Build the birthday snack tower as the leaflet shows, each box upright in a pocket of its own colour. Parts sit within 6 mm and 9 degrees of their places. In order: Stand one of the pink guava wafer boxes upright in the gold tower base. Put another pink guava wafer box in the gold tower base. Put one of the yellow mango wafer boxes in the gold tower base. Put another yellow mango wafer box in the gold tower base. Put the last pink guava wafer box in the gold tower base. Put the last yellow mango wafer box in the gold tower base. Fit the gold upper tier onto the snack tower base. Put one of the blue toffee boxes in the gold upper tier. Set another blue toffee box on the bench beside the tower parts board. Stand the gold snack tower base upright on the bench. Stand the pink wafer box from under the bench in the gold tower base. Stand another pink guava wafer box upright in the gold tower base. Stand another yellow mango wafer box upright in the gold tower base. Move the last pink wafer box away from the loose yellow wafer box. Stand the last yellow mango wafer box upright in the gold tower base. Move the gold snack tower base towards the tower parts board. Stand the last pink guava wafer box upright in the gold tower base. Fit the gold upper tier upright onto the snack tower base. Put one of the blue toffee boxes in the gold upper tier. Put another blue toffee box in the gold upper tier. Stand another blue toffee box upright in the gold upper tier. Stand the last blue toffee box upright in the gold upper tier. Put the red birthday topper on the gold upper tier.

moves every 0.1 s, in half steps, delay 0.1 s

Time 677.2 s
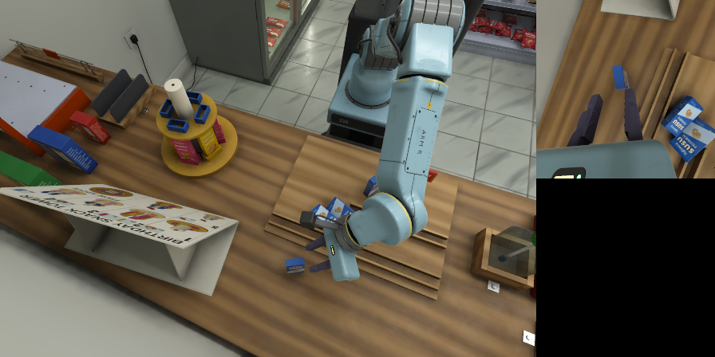C561 R508661295434575492487500599034e559588371

R489518496
R484530495
R479538495
R477540494
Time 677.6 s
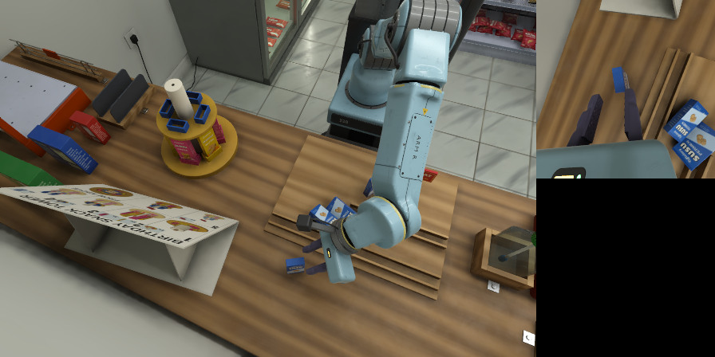C561 R506664294434575492487500599034e558590370

R477536494
R481528494
R488520495
R494510496
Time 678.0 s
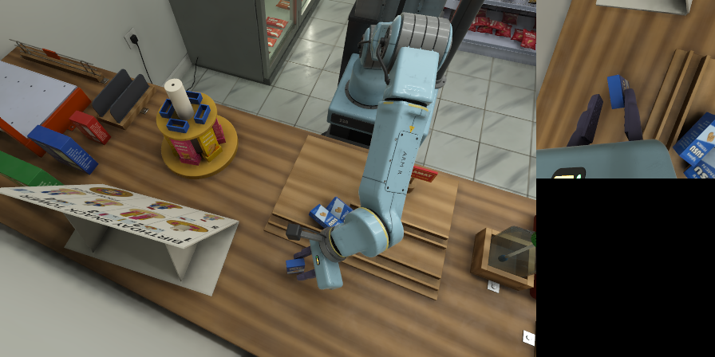C561 R501672293434575492487500599034e555595366

hold
R499502498
R500502500500502500466
R500500500
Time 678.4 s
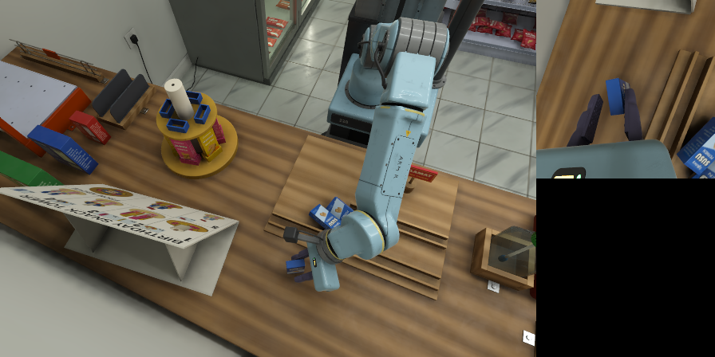C561 R501674292434575491487500599034e555596366

hold
hold
hold
hold
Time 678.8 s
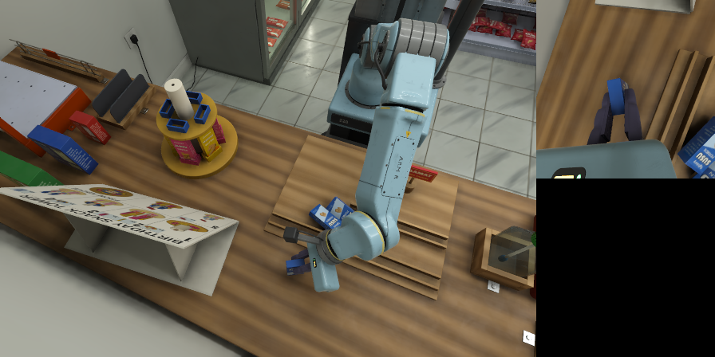C561 R501673292434575492488500599015e555596365

hold
hold
R500488500
R500472500
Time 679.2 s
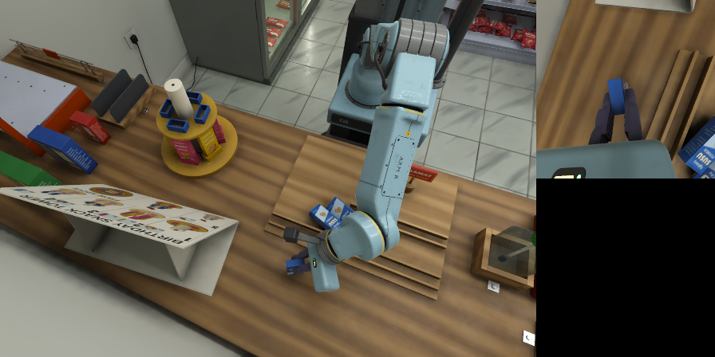C561 R501673292434575492488500599014e555596365

R497450504
R492438511499500503500
R475432526499502507500
R456432542499502512500
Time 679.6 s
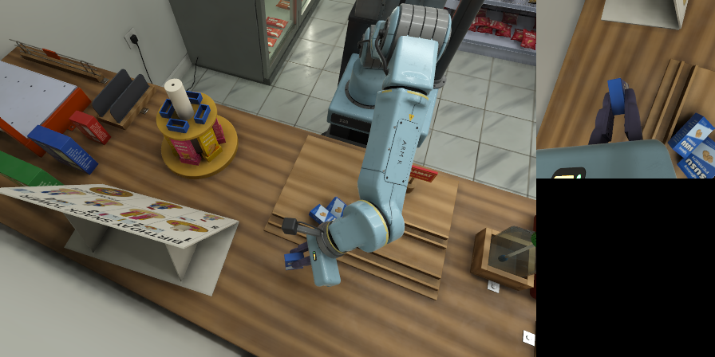C561 R499662294433574492488500599014e555592369

R441438552497500517500
R434444555495496522500
R431450554495490525500
R433452553495486525500
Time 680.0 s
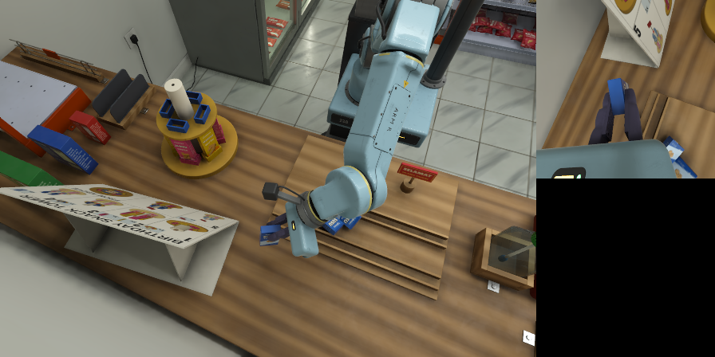C561 R486649305424564489486501599014e554583378

R430454553493484526500
R429458551492482524500
R427458552492482520500
R427458554492480515500
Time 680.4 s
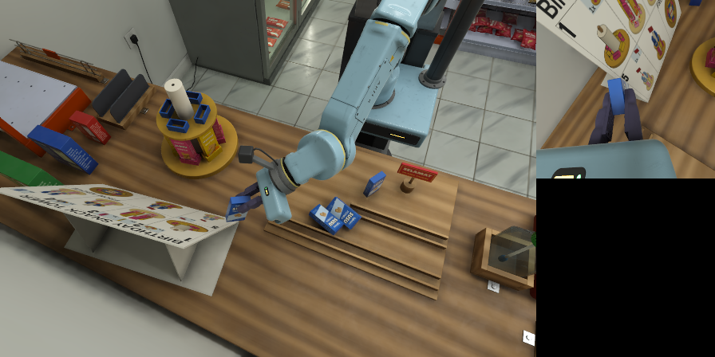C561 R471640316416549476474503596014e555576387

R427460556495478507500
R430462553496478502500
R437466549499478498500
R444470545500478496500
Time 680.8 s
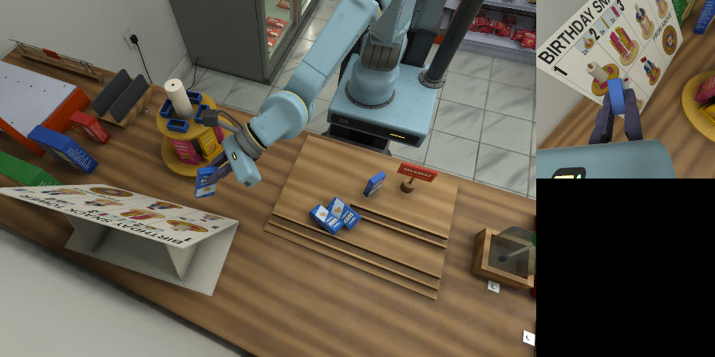C561 R456631328419544461459505591014e550571396

R447470542501478493500
R447470542502478490500
R449470545504476489500
R447468551505474488500
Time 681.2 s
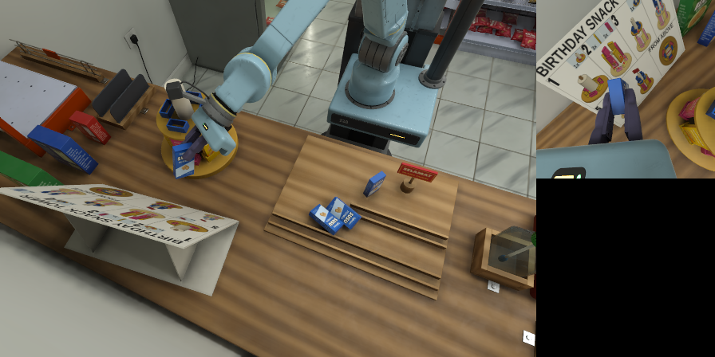C561 R444625338429549449445507583014e541568408

R447466551507472487500
R449468550509470487500
R450470552508470485500
R453472554508470485500
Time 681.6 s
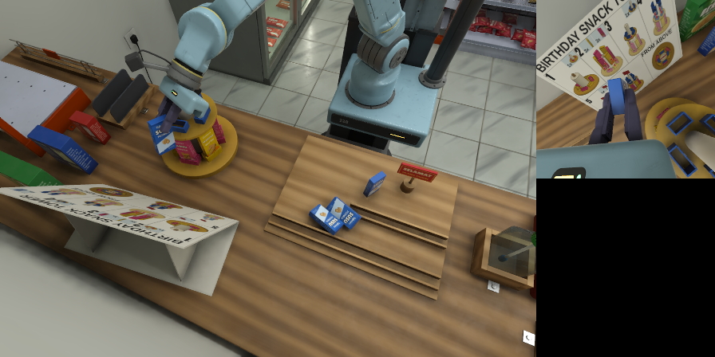C561 R433618349447559439429509570014e532568417

R456472555511470486500
R458474559512468488500
R463476561512470488500
R467478568513470489500
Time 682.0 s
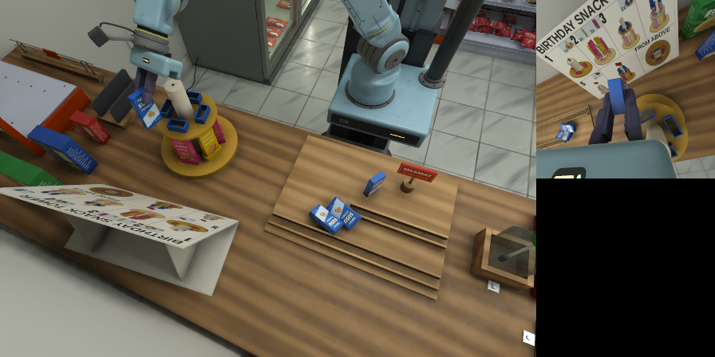C561 R424612362468568434416511553014e519573421

R468482571513468489500
R477496570511472490500
R485512568510474493500
R497536557508476494500
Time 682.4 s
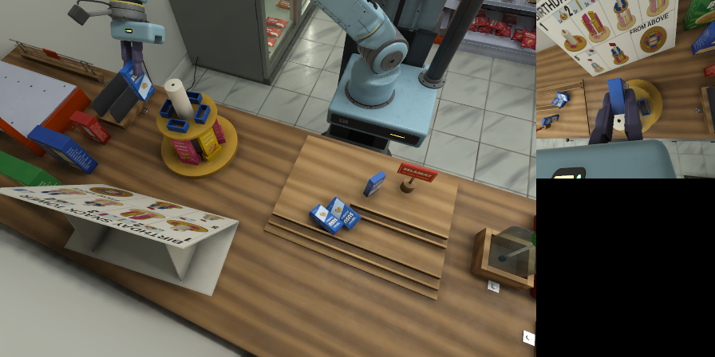C561 R418610377487576436407514535014e505582426

R502560544508480494500
R504574527507486496500
R503570514504492498500
R503558505502496499500
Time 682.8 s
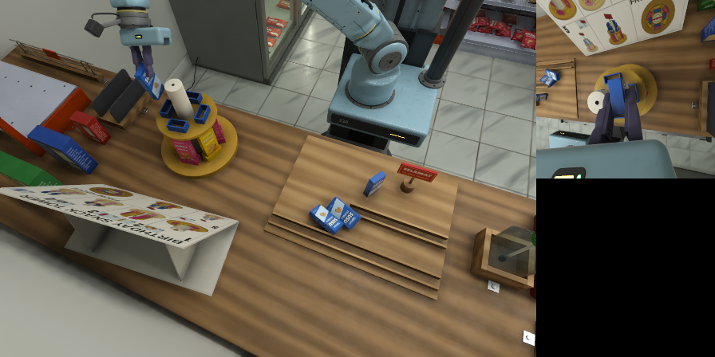C561 R418622386498579439404515523014e500586430

R501542502502498499500
R502524499
R500514500
R500506500
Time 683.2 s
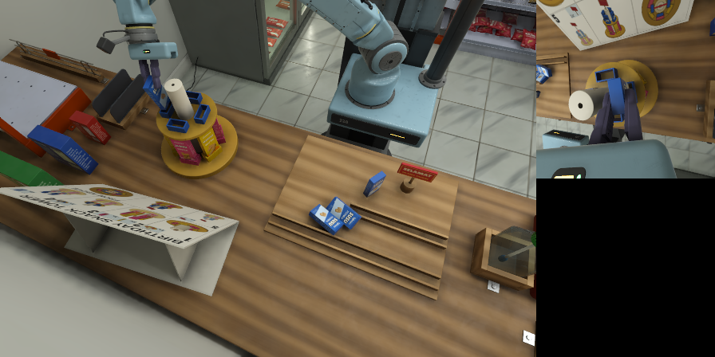C561 R418630386499580439404516522014e500586430

hold
hold
hold
R500500504500502500500
R501502506500506500500
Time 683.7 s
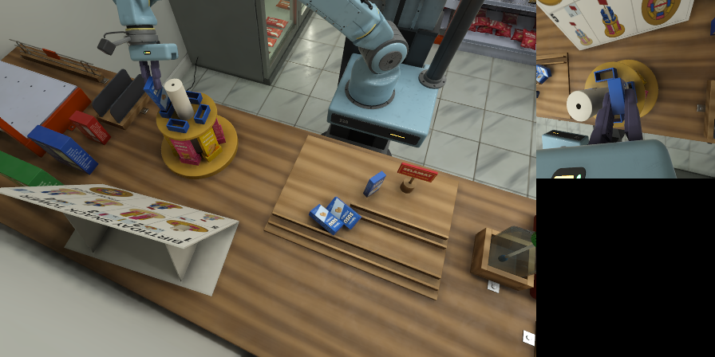C561 R418631386499580439404516522014e500586430

R500504504
R500506500
R499508498
R498506496
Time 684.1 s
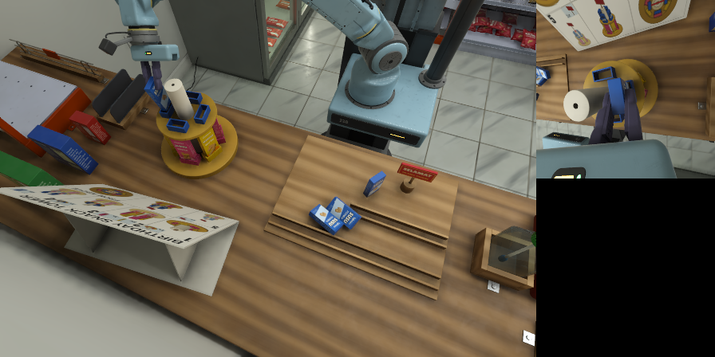C561 R418632387497580439404516525014e500585430

R496504497
R495504498
R500506500499500507500
R507508501496500515500
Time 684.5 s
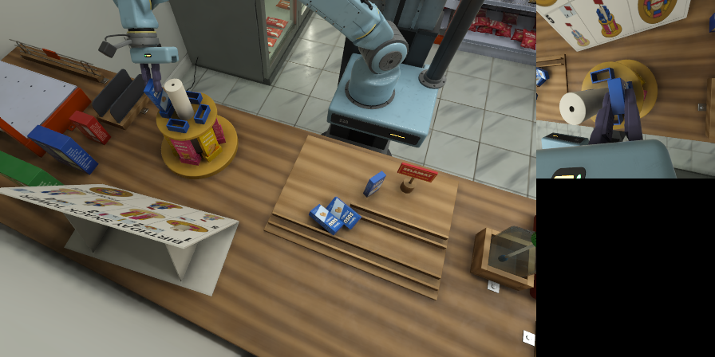C561 R417633387497579439404515525014e500586430

R513510503495500518500
R513516503496500520500
R508514503496500515500
R506508504498500510500
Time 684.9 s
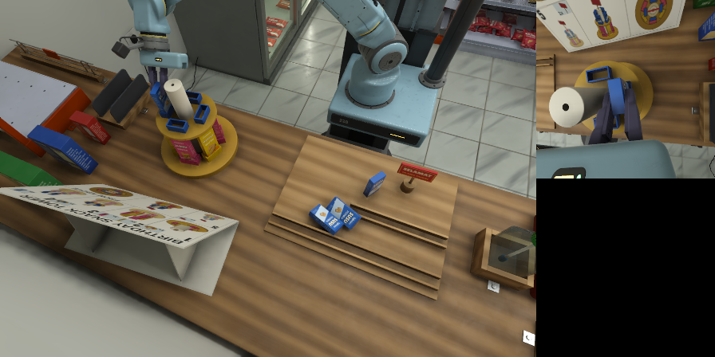C561 R420636387486576437403502524014e505581432

R503506501
R500504500
R500502500
hold
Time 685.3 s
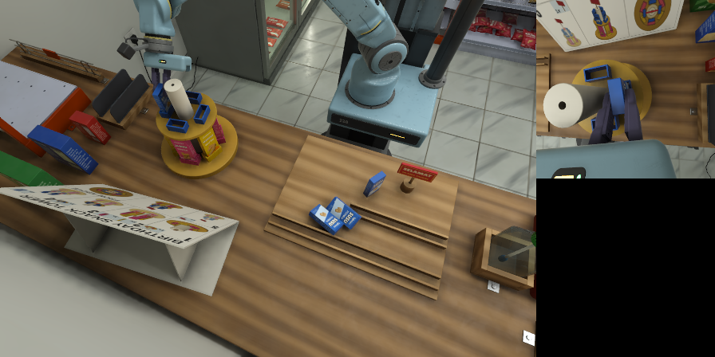C561 R420637387484576437403500524014e507579432

hold
R500500500500500500510
R500500500500500500507
hold
hold
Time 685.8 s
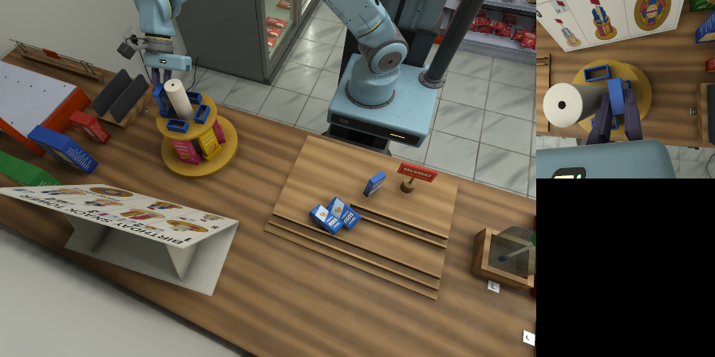C561 R420637387484576437403500524021e507579432

hold
hold
R501488506
R501474515
R504454525
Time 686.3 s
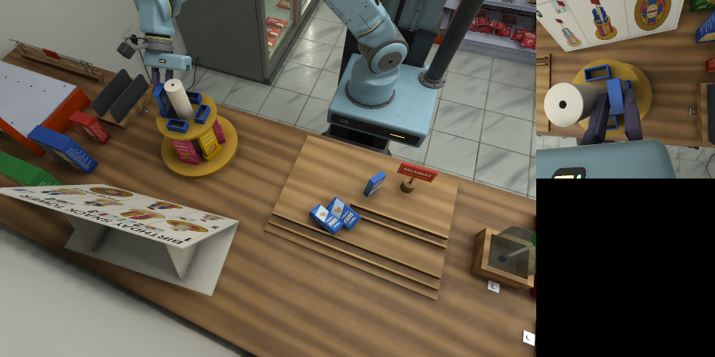C561 R420636388484576437403500524021e507579432

R506442530
R510444529
R517458521
R536476505
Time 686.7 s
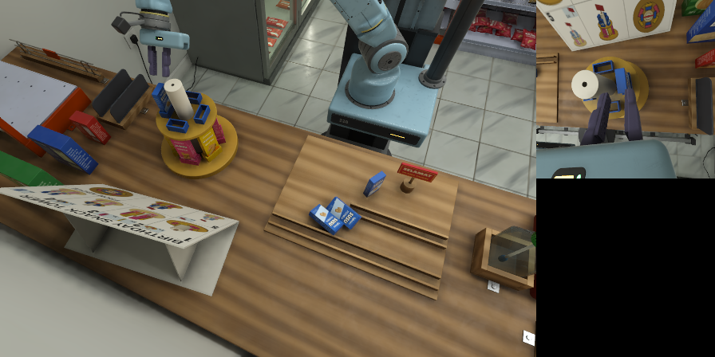C561 R422625394484576437403500524021e511576435

R558486491500498500528
R581496478502492499500
R596504473505488497500
R600510468508484498500
